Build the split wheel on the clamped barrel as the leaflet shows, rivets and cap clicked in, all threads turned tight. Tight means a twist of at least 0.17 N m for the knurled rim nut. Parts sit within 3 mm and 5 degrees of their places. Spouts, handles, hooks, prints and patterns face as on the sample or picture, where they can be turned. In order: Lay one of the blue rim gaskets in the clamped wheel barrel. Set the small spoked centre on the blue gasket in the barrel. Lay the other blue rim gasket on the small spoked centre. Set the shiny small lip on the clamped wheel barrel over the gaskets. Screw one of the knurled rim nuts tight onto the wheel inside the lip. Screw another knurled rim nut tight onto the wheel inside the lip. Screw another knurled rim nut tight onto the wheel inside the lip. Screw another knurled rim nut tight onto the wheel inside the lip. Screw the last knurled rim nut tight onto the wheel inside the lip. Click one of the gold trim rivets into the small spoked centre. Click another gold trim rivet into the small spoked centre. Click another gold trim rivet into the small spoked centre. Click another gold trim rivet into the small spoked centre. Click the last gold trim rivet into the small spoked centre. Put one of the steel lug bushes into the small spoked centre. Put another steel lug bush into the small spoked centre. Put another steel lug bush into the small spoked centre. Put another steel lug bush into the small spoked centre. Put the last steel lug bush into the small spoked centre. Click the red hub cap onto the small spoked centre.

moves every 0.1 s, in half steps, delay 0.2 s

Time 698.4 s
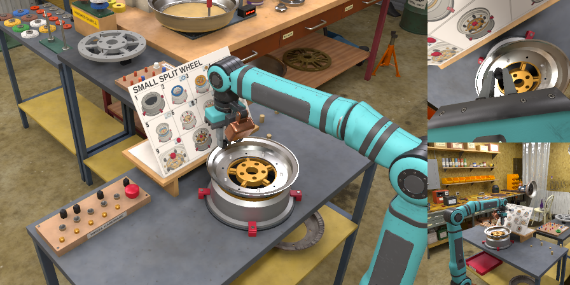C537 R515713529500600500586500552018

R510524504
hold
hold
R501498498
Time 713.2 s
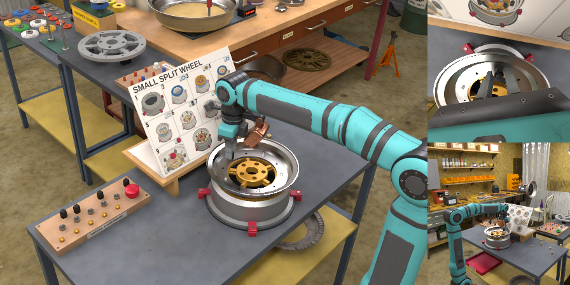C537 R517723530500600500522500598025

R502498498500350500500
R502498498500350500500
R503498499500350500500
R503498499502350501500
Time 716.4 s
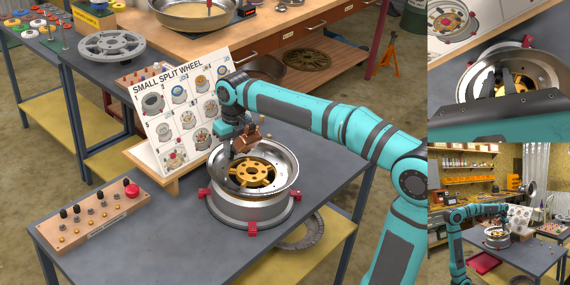C537 R517723531500600500584500554018

R501498498500504500500
R501498498500538500500
R501498498500582500500
R501498498500622500500
R501498498500642500500
R500498498500648500500
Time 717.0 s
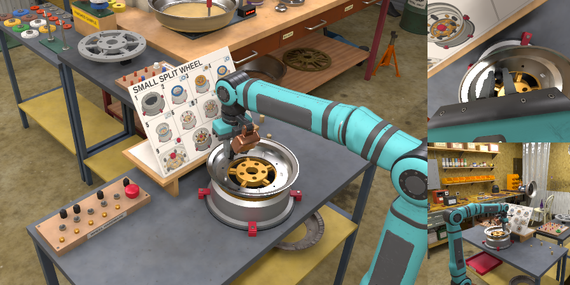C537 R517723531500600500592500540018

R500498498500650500500
R500498498500650500500
R499498498500650500500
R501498497500650500500
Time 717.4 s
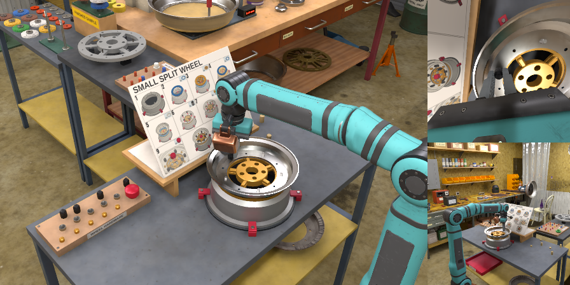C537 R517723531500600500593500462018

R500498497500650500500
R499498497500650500500
R499498497500650500500
R498498498500650500500
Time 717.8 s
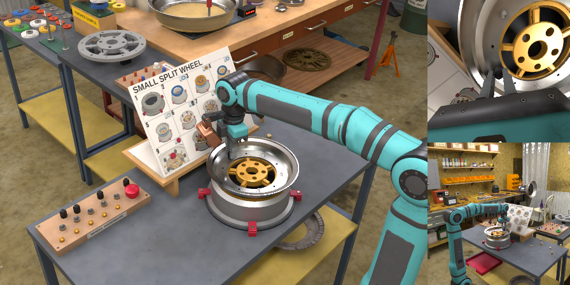C537 R517723531500600500524500403018

R500498498500650502500
R499498498501650502500
R499498498501648502500
R499498498500624500500
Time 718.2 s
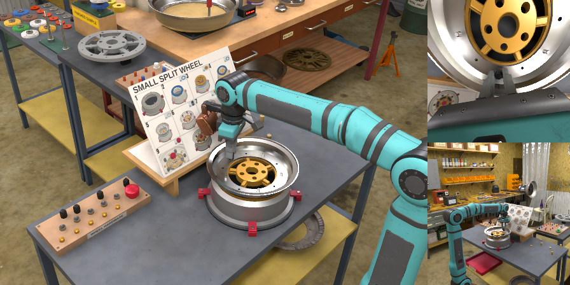C537 R517723530500600500444500417018

R498498499500594500500
R499498497500568500500
R501498498502554501500
R501498498502550501500
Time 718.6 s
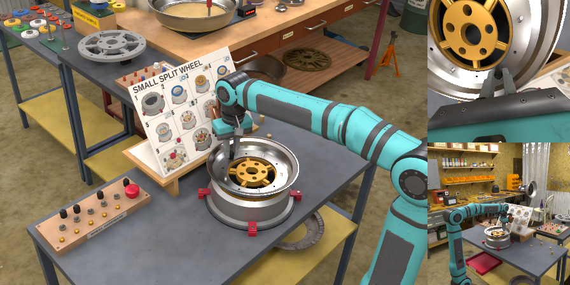C537 R517723530500600500406500466018

R500498498500550500500
R500498498500570500500
R500498498500600500500
R500498498500628500500
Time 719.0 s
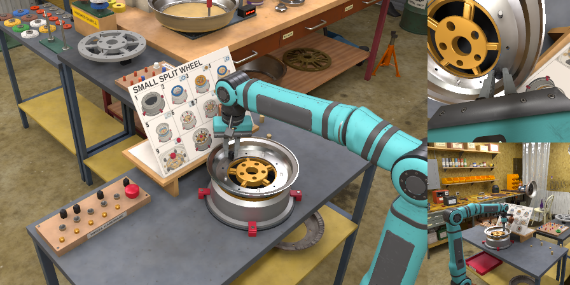C537 R517723530500600500400500499018

R500498498500644500500
R499498498500650500500
R499498498500650500500
R501498499500650500500
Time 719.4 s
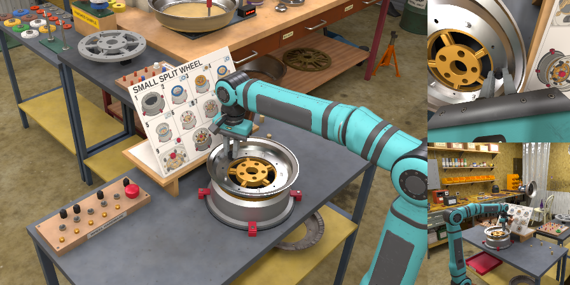C537 R517723530500600500416500554018

R501498498500650500500
R501498498500650500500
R500498498500648500500
R500498498500616500500
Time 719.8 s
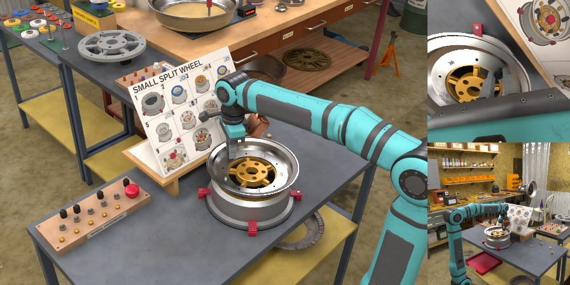C537 R517723531500600500494500600018

R501498498500572500500
hold
R501498497
hold
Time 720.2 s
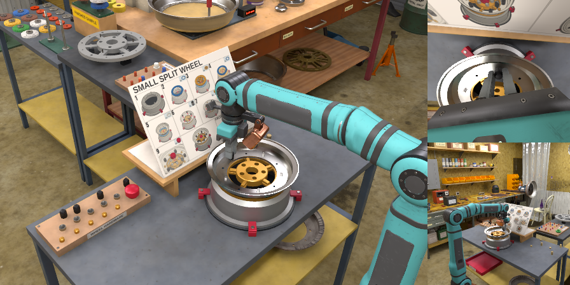C537 R517723531500600500553500585018

hold
R501498497500452500510
R501498497500406500507
R502498499500366500500
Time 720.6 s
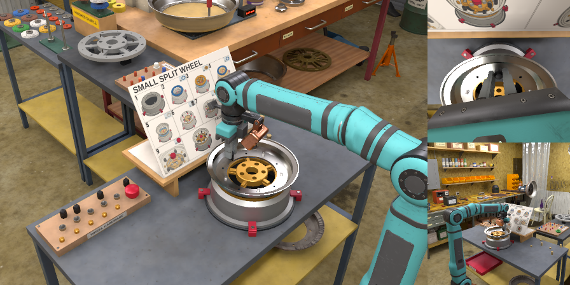C537 R517723531500600500554500584018

R502498499500354500500
R502498500500350500500
R502498498500350500500
R500498498500350500500
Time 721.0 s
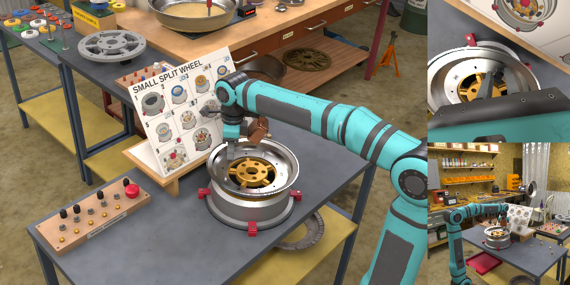C537 R517723530500600500488500599025

R501498498500350500500
R501496498502350501500
R502496499501350502500
R502496499501350502500
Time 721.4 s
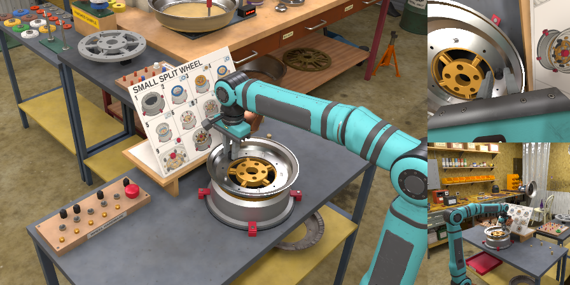C537 R517723530501600500418501557025

R502498499500350500500
R502498500500350500500
R502498498500350500500
R503498499500350500500
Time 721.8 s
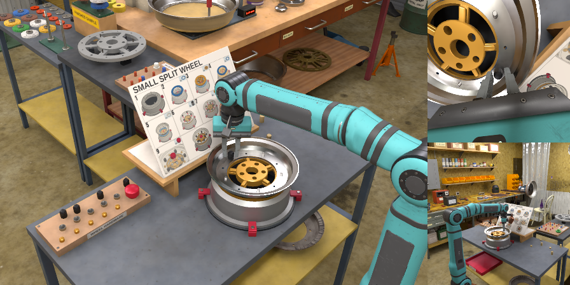C537 R517723530500600500401500488025

R503498499500350500500
R501498499500350500500
R502498499500352500500
R502498499500352500500
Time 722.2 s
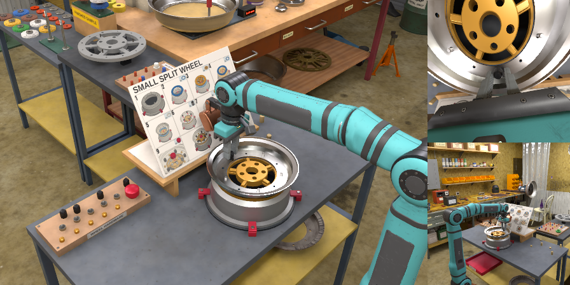C537 R517723530500600500451501413025

R502498500500350500500
R502498498498350500500
R502498498498350500500
R503498499500350500500
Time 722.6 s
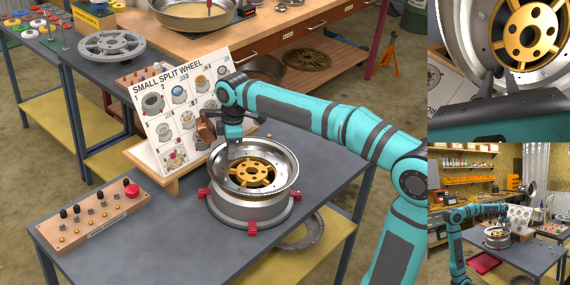C537 R517723531500600501522501402025

R501498498500350500500
R502496499500350500500
R502496499500350500500
R502498499500350500500
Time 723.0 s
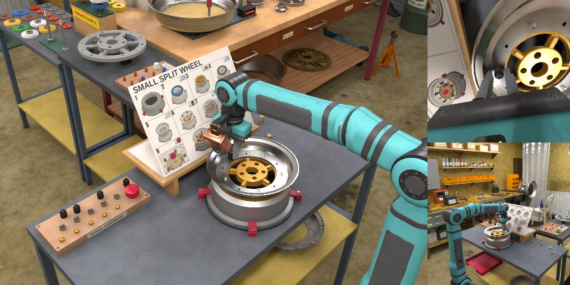C537 R517723530500600500587500451025

R502498498500358500500
R502498498500396500500
hold
hold
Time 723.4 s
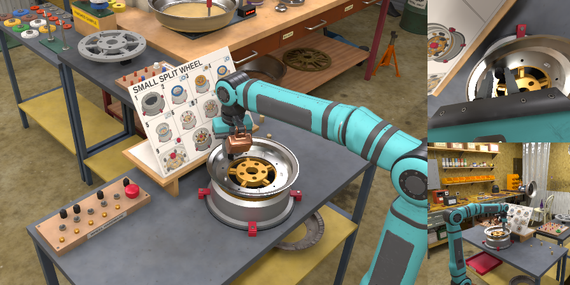C537 R517723530500600500595500531025

hold
hold
R501498498501500498486
hold
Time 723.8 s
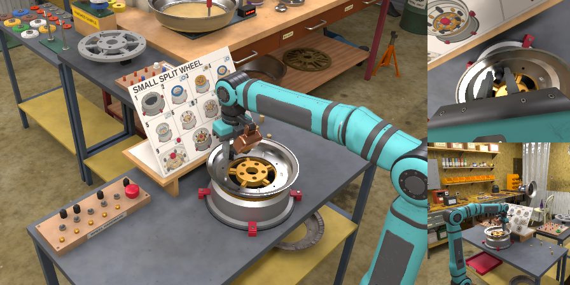C537 R517723530500600500584500554025

hold
hold
R501498498500508500500
R501498498500546500492
R501498498500592500500
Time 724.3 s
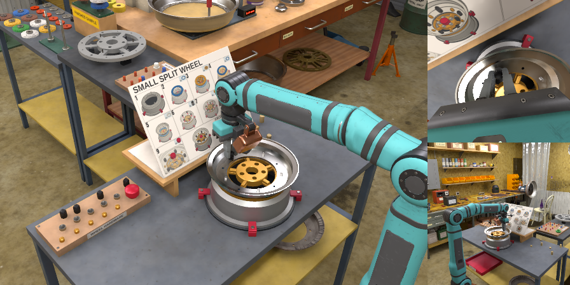C537 R517723531500600500584500554017

R501498498500628500500
R501498498500644500500
R500498498500648500500
R500498498500650500500
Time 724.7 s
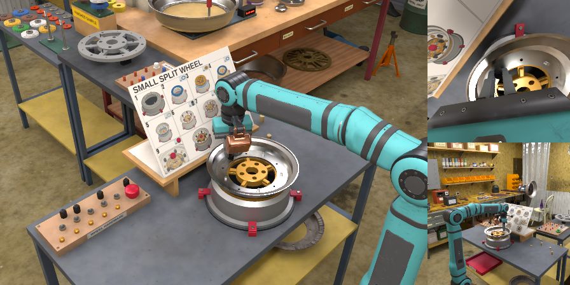C537 R517723531500600500600500509017

R500498498500650502500
R499498498501650502500
R500498497501650502500
R500498497502650501500
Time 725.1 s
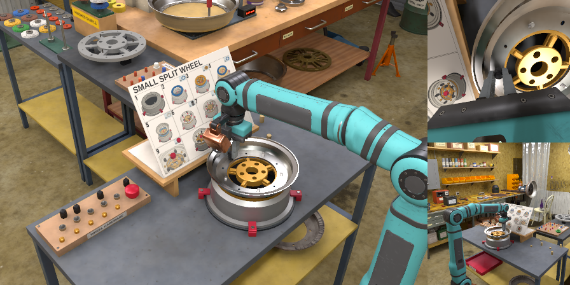C537 R517723531500600500566500425017

R501498498502650501500
R501498498502650501500
R500498498502650500500
R500498498500650500500
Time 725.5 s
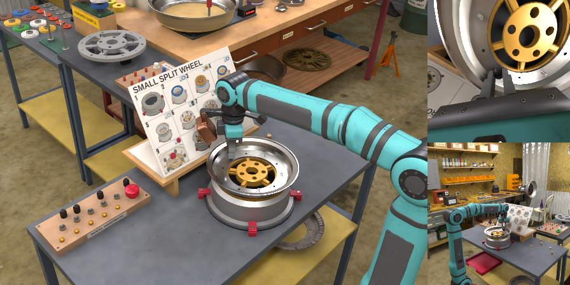C537 R517723531500600500489500401017

R499498498500650500500
R501498497500650500500
R500498497500650500500
R500498497500650500500
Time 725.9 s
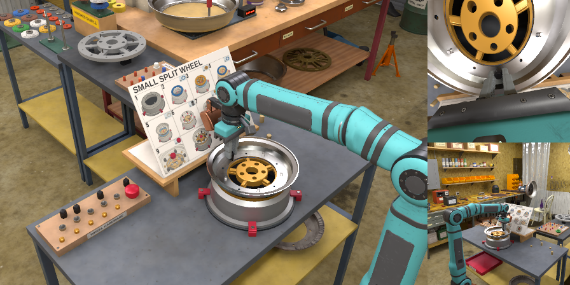C537 R517723531500600500425500434017

R501498498500650500500
R500498498500650500500
R500498498500650500500
R500498498500650500500
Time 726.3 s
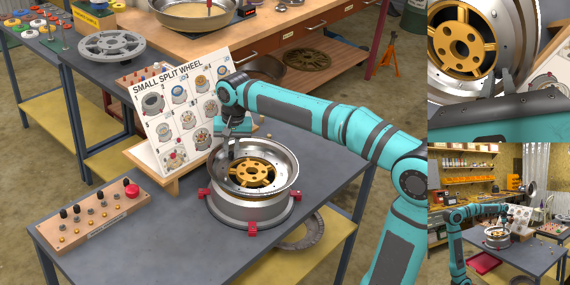C537 R517723531500600500402500522017

R499498498500650500500
R500498497500646500500
R501498499500476500500
hold
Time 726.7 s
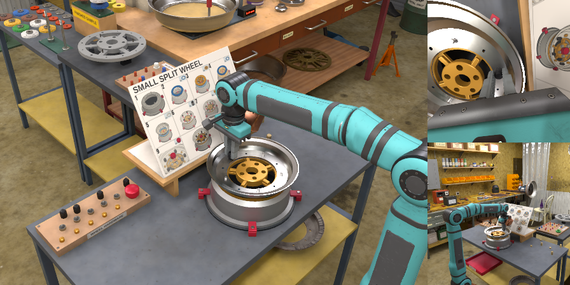C537 R517723531500600500450500586017

hold
hold
hold
R501498499500506500500
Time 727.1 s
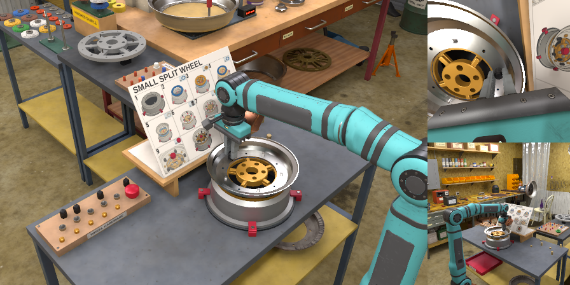C537 R517723530500600500428500569017

R501498499500524500500
R501498499500536500500
R501498499500540500500
R501498499500530500500
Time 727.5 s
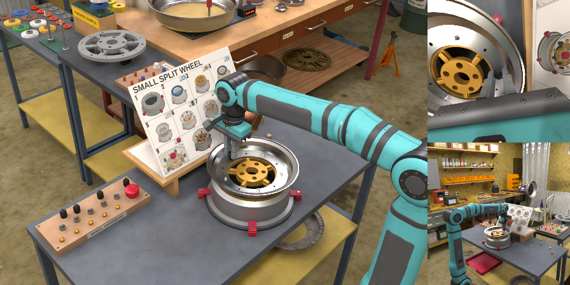C537 R517723530500600500431500572017

hold
hold
hold
hold
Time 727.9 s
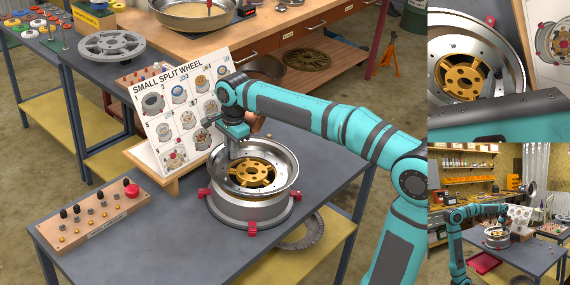C537 R517724530500600500442500581017

R503498500500504500510
hold
hold
hold
R500486497
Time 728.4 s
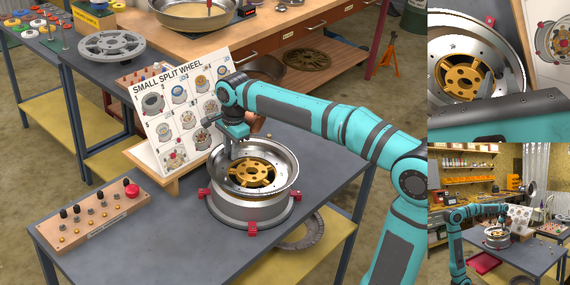C537 R517724531500600500443500582027

R496464495
R483440483502494501500
R461422465502484501500
R432426440500464500500
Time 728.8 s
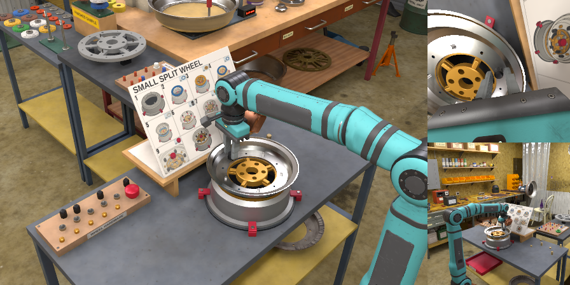C537 R517721530500600500443500582027

R404442417500440500500
R384468404500418500500
R376488398500404500500
R370502400498398501500
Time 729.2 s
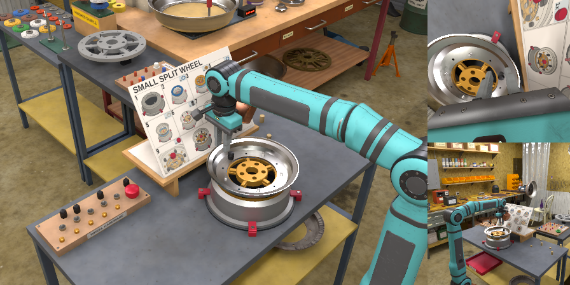C537 R505710521500600501427500568027

R367508403498394501500
R363512411498394501500
R360512418498394501500
R355512426498394500503
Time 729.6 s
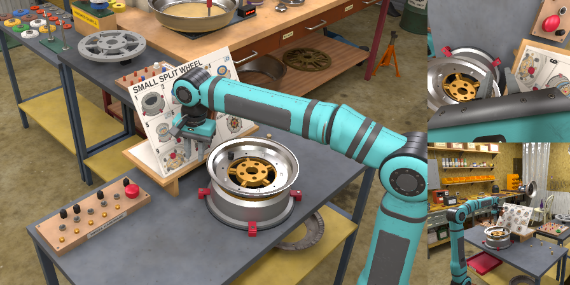C537 R487710507500600501403500526027

R350512435500394502500
R348512444500394502500
R345512454499394502500
R342512462499394502500
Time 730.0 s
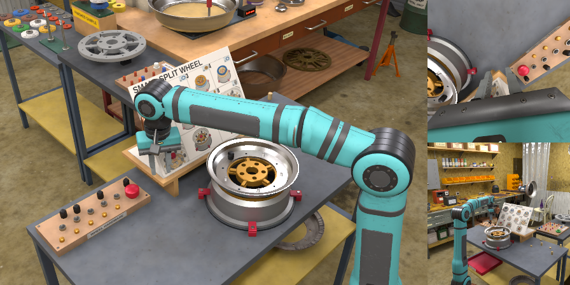C537 R461712494500600501408501461030

R339512471499394502500
R338512480499394501500
R337514488500394500500
R342524496500396500500
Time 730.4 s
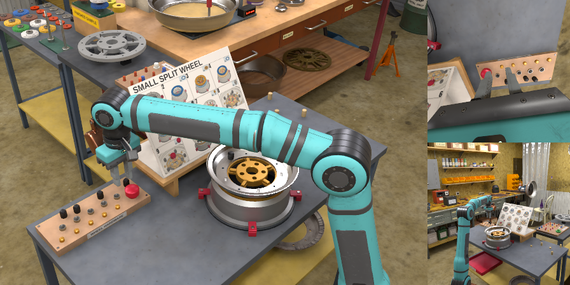C537 R435714488500600501445501416030

R347540497500396500500
R367564498498404500500
R392586499498416502500
R426596500500436502500
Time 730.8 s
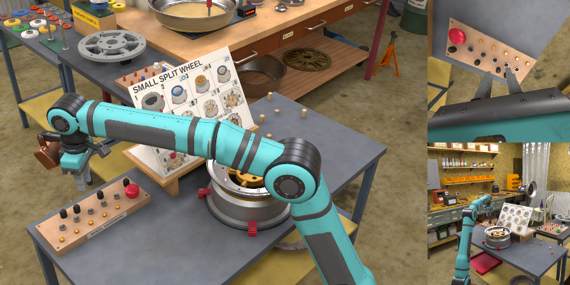C537 R410718487500600501501501400030

R457590500500460502500
R482568499
hold
R501514498
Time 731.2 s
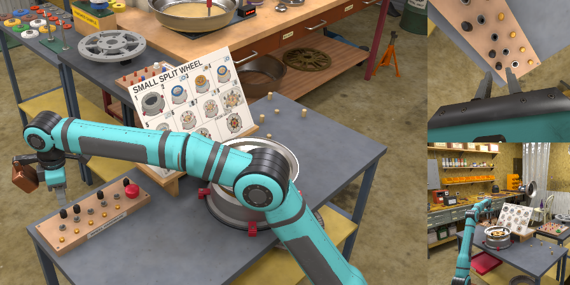C537 R397734487500600500535500406030

hold
R503498499
hold
hold
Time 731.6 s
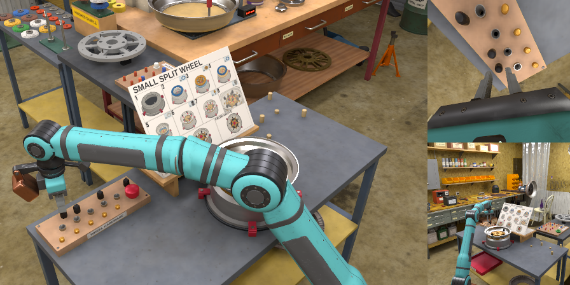C537 R396737486500600500536500407030

R502496501500498500500
R503504499
R501516498
R501530498
R501538498
R502534501
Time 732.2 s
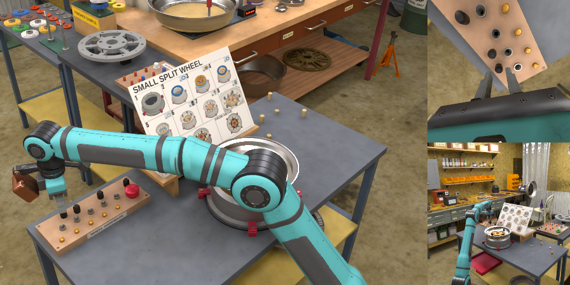C537 R396738487500600500537500407030

hold
hold
R503498499
R503496499500500500481
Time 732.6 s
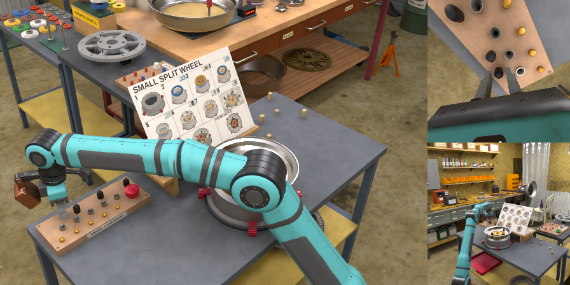C537 R396744487500600500537500407030

hold
hold
hold
hold
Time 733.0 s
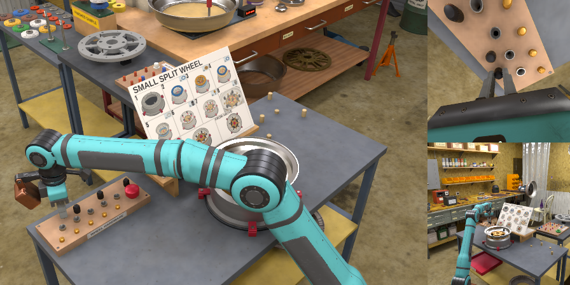C537 R396744487500600500537500407018

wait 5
R504472500
R505446498500498500500
R512408498502488501500
R520380499500478500500
R540368502500464500500
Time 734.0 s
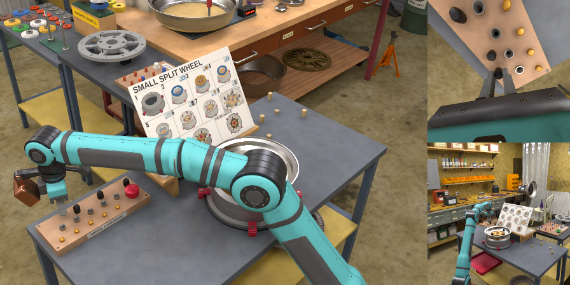C537 R396740487500600500537500407018

R563368502500456500500
R593384503500450500500
R616400505500446500500
R640426506500444500500
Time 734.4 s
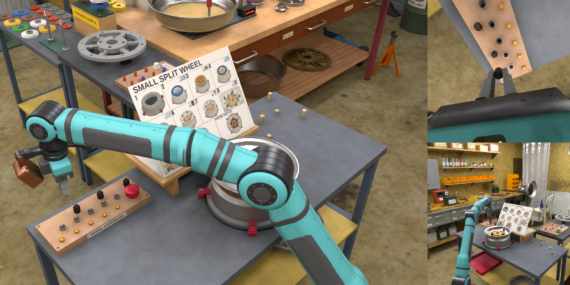C537 R405718487500600500558500418018

R654448508500442500500
R666468508500440500500
R671480507500438500500
R674488506502438499500
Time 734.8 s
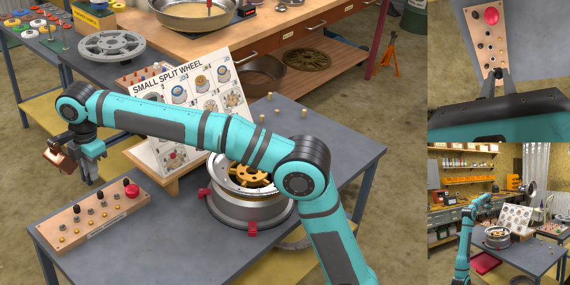C537 R428708488499600500581501441018

R673492507502438499500
R673494506501440497500
R673494508499440498500
R673494508499440498500
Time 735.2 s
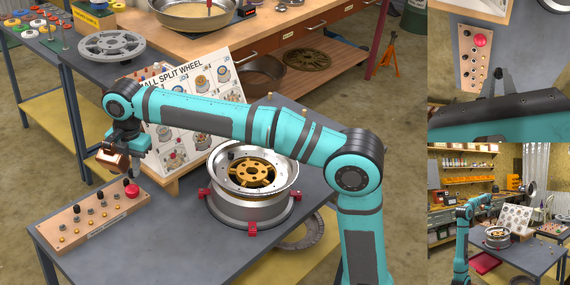C537 R452707489499600501595501468018

R675492507500438500500
R674492508500438500500
R674492509500438498500
R674494509500440498500
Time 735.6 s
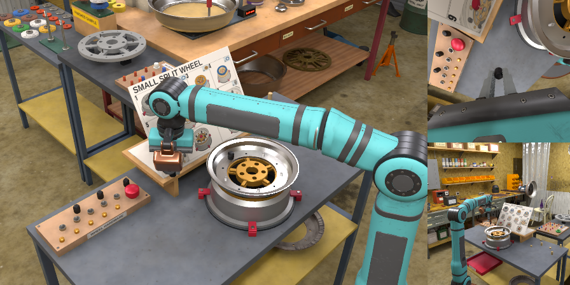C537 R479707491499600500600501502018

R673494508500440498500
R673500508502440499500
R668510507503440499500
R654534507501448498500
